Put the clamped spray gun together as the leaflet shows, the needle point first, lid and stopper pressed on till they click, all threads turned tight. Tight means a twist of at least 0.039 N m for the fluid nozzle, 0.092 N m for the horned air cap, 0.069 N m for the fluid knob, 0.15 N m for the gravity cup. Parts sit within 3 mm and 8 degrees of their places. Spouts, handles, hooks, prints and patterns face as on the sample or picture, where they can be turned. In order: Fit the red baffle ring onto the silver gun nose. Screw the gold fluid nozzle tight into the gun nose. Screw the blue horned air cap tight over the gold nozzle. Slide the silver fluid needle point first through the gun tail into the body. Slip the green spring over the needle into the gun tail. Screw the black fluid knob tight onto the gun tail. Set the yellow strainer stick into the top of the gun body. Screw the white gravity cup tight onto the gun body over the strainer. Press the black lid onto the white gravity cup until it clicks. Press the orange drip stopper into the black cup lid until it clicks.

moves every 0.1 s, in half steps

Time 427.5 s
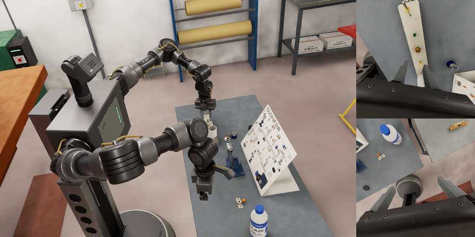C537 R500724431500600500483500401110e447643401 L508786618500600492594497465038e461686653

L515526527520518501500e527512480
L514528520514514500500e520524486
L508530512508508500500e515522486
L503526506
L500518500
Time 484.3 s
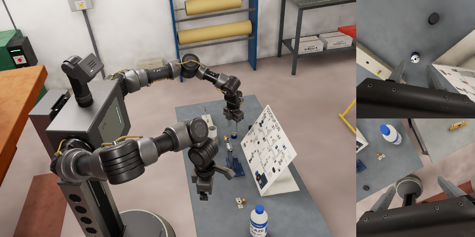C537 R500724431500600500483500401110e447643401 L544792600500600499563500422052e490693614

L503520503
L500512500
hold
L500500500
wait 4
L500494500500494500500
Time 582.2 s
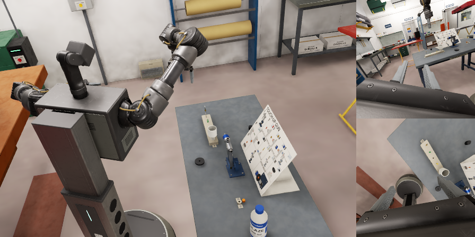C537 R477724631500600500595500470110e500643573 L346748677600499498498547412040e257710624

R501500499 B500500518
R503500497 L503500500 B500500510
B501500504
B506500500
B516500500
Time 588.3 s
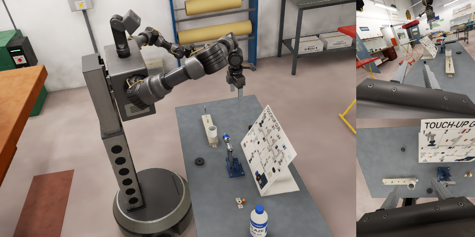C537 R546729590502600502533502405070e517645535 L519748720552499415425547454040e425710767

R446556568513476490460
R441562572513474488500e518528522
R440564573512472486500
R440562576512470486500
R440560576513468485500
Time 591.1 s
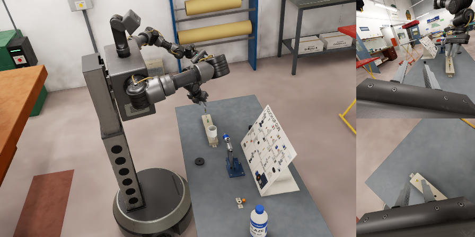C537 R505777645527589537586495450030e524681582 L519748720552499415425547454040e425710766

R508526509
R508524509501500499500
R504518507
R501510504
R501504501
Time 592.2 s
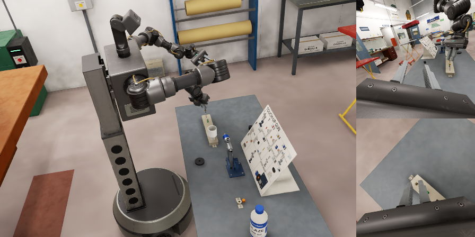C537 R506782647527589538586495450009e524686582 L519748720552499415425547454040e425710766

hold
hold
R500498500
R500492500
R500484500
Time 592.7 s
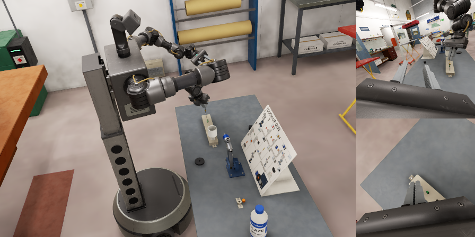C537 R506781647527589538586495450002e524686582 L519748720552499415425547454040e425710766

R497470500
R497460500e496460504
R497462500e494458505
R499476501e496472504
R499488501e497486503
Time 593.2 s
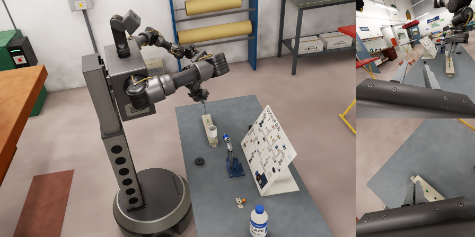C537 R506774647527589538586495450002e524678583 L519748720552499415425547454040e425710767

R500496500e500500500
Re500502500
hold
hold
R499492493499494499500
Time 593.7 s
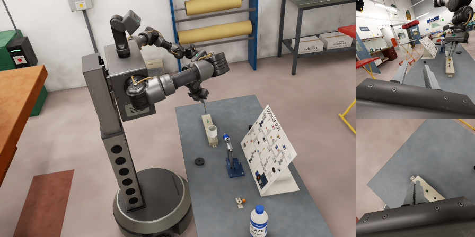C537 R506773647527589538586495450002e523678583 L519748720552499415425547454040e425711767

R499484484499488496500
R501476475500480494500
R504474469499474493500
R509472466497468491500
R514474465499464490500
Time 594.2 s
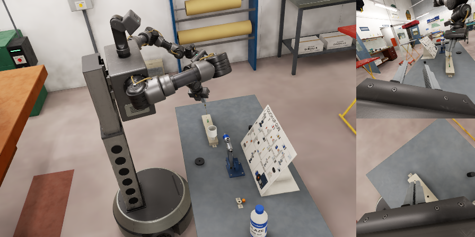C537 R507768641525588541593490466002e526674573 L519748720552499415425547454040e425711767

R515476464500462489500
R518476461500460489500
R521476461500460486500
R524476461500462486500e503496407
R527478461500462486500e498498408
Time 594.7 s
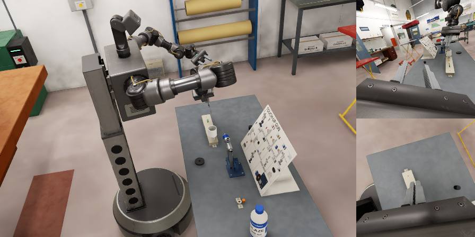C537 R511762632519585548598479498002e528674551 L519748720552499415425547454040e425710767

R530478458502462484500e493500402
R532480456502462484500e489510401
R535478453503460483500e482506399
R537480452503462483500e479508405
R538482450503462483500
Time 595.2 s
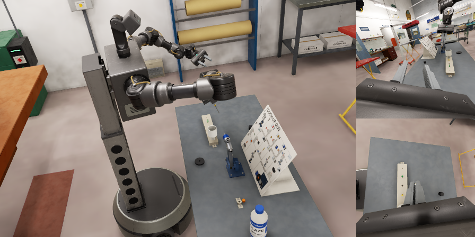C537 R520757621513582555590466529002e525675527 L519748720552499415425547454040e425710767

R540482449503462483500
R543484446503462480500
R544486445505464479500
R546488443506464480500
R547490442506464480500
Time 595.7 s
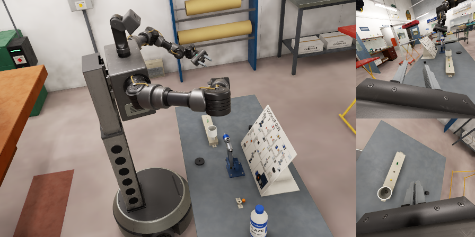C537 R530753607507578562570452553002e517678506 L519748720552499415425547454040e425710766

R547490439505464479500
R546492438505464479500
R543492438506466478500e469500458
R543496435508466479500e470500460
R542498433506466478500e474502467
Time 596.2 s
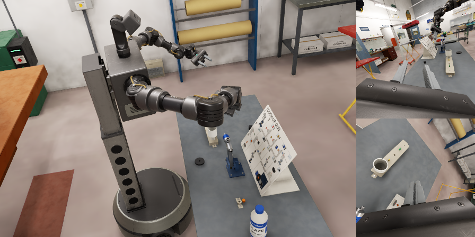C537 R541751592502574567542439567002e509679494 L519748720552499415425547454040e425711767

R540498432508466476500e475504468
R539500430508466476500
R536504427509466478500
R530504430509468478500
R518504455506480486500
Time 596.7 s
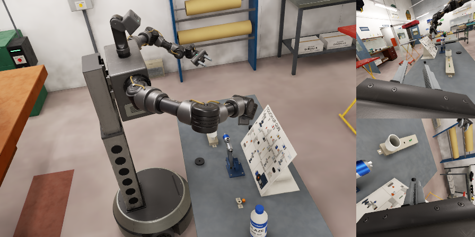C537 R550752575495569572509428569002e504680488 L519748720552499415425547454040e425710767

R508502482502492493500
hold
hold
hold
R508502471505488490500
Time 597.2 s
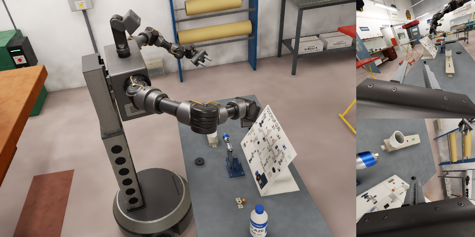C537 R551752573495569572504428569002e504681487 L519748720552499415425547454040e425710767

R519504441509476480500
R522508421512470478500
R518510423512468475500
R514512424512468475500
R509512422512470475500e497514494
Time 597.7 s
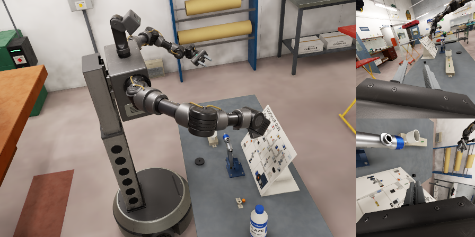C537 R556754556490563577474424559002e502682485 L519748719552499415425547454040e425710767

R504514422512470475500e500518497
R501514422514472474500e500518497
R497514423515472472500e500512503
R492514425515472472500e504510504
R487516427515472472500e505510506
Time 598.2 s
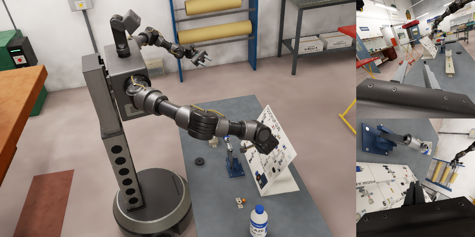C537 R556757536484557581445427541002e502685485 L519748719552499415425547454040e425710766

R484518427515472472500
R479518429515472472500
R475516430515474472500
R472516433516474471500
R469518435516476471500
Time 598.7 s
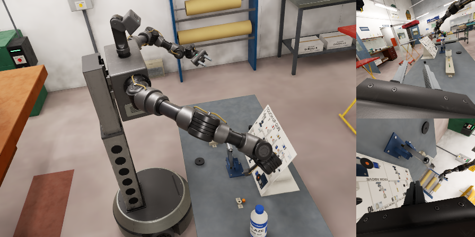C537 R550761519478550584422439516002e502689485 L519748720552499415425547454040e425710767

R464520435518476472500
R458522435516478474500
R456522442516480476500
R456520453513484479500
R461520473509488486500
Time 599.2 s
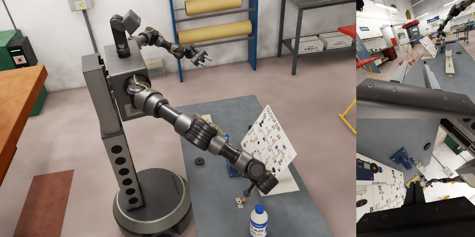C537 R541766504473544586410458493002e498696482 L519748719552499415425547454040e425710767

R468520492505494490500
R479516509503496494500
R488510517
R495506513
hold
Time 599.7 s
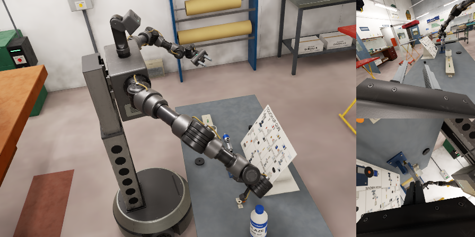C537 R536770505472543586408462489002e496696480 L519748720552499415425547454040e425710767

hold
hold
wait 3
R497500503
R496500507
R495498510500502500500
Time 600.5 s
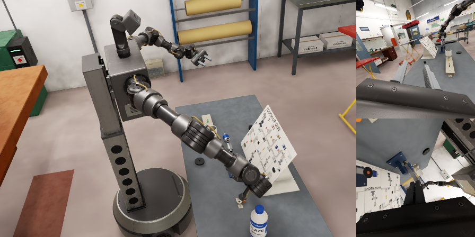C537 R535770506472543586408462489002e496696479 L519748719552499415425547454040e425710767

R497498511
R497500511
R498500513
R498500513
R498500513
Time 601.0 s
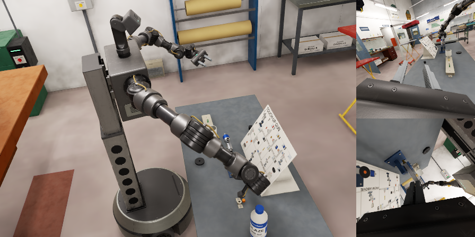C537 R535770509473543586408462490002e495694479 L519748720552499415425547454040e425710767

R498498513
R498498513
R498500513
R498500513
R500500511
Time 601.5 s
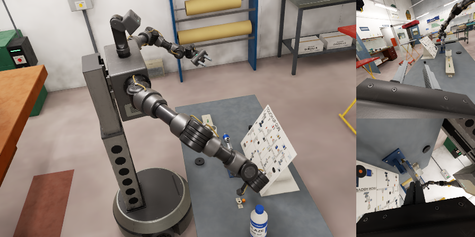C537 R534770512473543586408462490002e494693478 L519748720552499415425547454040e425710767

R500500511
R498500513
R498498513
R498498513
R498500513
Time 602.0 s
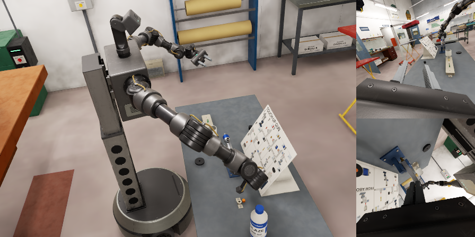C537 R534770515473543586408462490002e494692478 L519748720552499415425547454040e425710767

R498500513
R498500513
R498500513
R498500513
R498498513
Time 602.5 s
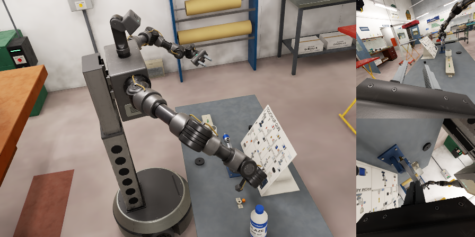C537 R533770518473543586408462490002e494692478 L519748719552499415425547454040e425710766

R500498514
R498498516
R498500516
R498500513
R498500513e503510503
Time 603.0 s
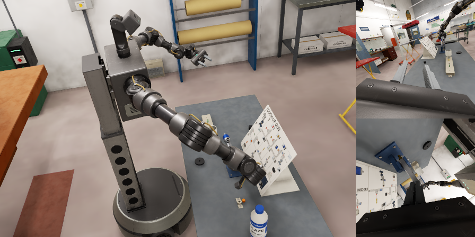C537 R533770521473543586408462490002e494691478 L519748719552499415425547454040e425710766

R497500514e501510501
R498498516
R498498516
R500498514
R498500513
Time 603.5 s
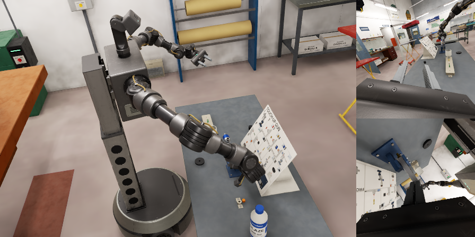C537 R533770524473543586408462490002e494692478 L519748719552499415425547454040e425711767

R497500514
R498500516
R498500516
R500500514
R498500513e500510500
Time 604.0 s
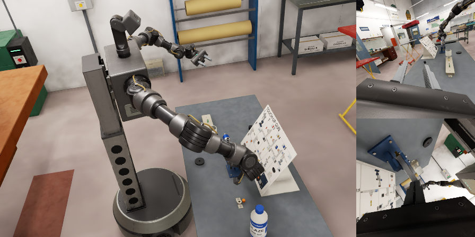C537 R533770527473543586408462490002e493693478 L519748719552499415425547454040e425711767

R498500513
R497500514
R497498514
R498498516
R500498514
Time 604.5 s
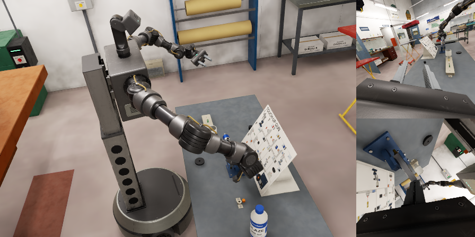C537 R532770530473543586408462490002e493694477 L519748719552499415425547454040e425710766

R500500514
R498500513
R498500513
R497500514
R497500517
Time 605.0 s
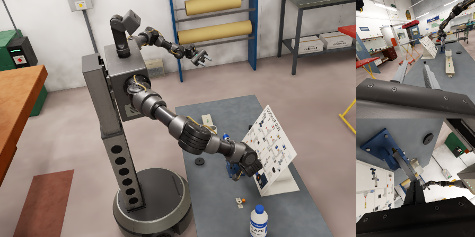C537 R532770532473543586408462490002e493694477 L519748719552500415425548454040e425710766

R497500520501500501500
hold
hold
R500496511 L498502507
R501492504500500500514
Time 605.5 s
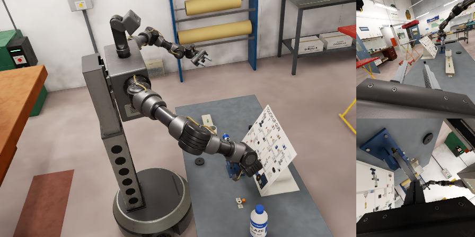C537 R532770532473543586408462490002e493694477 L519748719552500415425547454040e425710766

R501492504
R501492504 L500500500
hold
R500500492 L502498496
R503494480 L503500497
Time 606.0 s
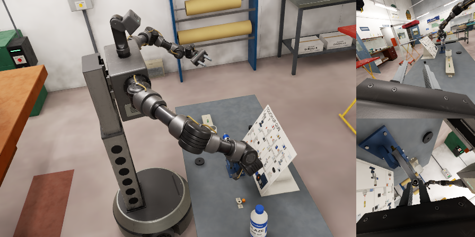C537 R533769532473543586408462490016e493694477 L519748719552499415425547454040e425710767

R506486475
R510476485
R510470505497500500500 L499500501
R512462533492500500500 L496500501
R508458555484502498518e489484494
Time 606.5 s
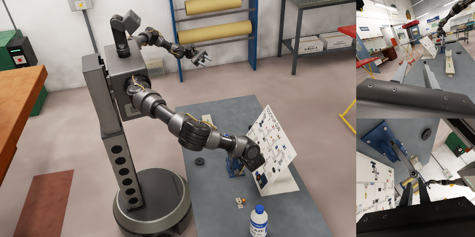C537 R535762533474546585408462492016e493690477 L519748719552499415425547454040e425710766

R505462578475502496500 L499500501
R497470590466504496500
R491484602462506497500
R484496606463506496500
R479510605466506496500
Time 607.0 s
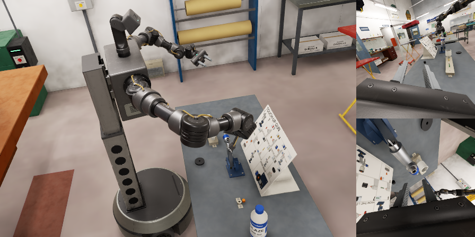C537 R533757557478569569407464506034e493686478 L519748720552499415425547454040e425710766

R476520605469506496500e548486542
R472528604472506496500e558484555
R469534601472506496500e566488567
R469538598473506495500
R467542597473506495500
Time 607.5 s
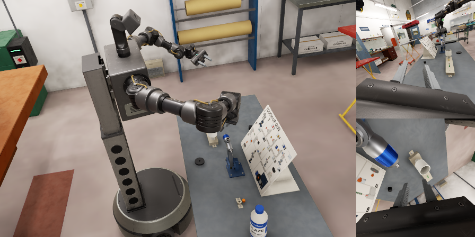C537 R526765582484585551406471519034e508683492 L519748720552499415425547454040e425710766

R466544595475506496500
R466544595475506496500
R466546595475506494500e565504639
R466546595475508494500e558500654
R466544595472508494500e547506667
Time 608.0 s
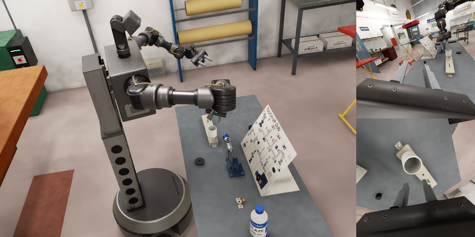C537 R518777606490594531407480530034e525685524 L519748720552499415425547454040e425711767

R467540597472508494500e533506678
R468540594471508492500
R470536591471508492500
R475532584472508491500
R479526574475506491500
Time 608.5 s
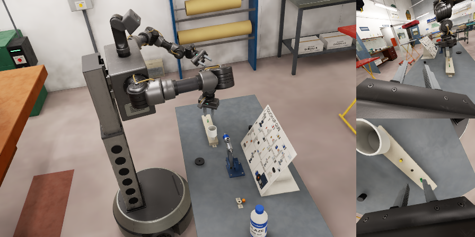C537 R511786628498600508408495540034e528687568 L519748720552499415425547454040e425710766

R487522553482504495500
R492522535489502497500
R497524514
R498524504499500499500
hold
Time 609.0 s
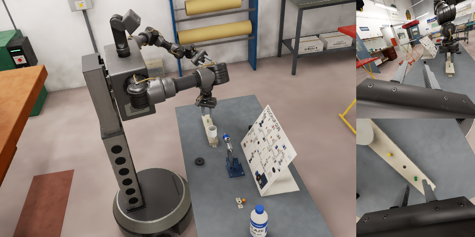C537 R509792634500600500409500541034e524691584 L519748720552499415425547454040e425710766

R500504500
hold
hold
hold
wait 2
R500502500
